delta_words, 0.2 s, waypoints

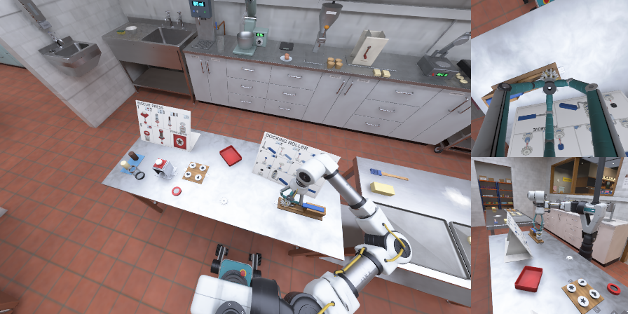R 285 828 288, 0 100 0, -39 0 92, 24, tips 0 -18 199, 16 9 199, -16 9 199. Camera 953, 0 83 55, 100 1 0

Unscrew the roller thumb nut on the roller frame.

R right 0 ccw 2 close 15t500514495i484489493m517490493
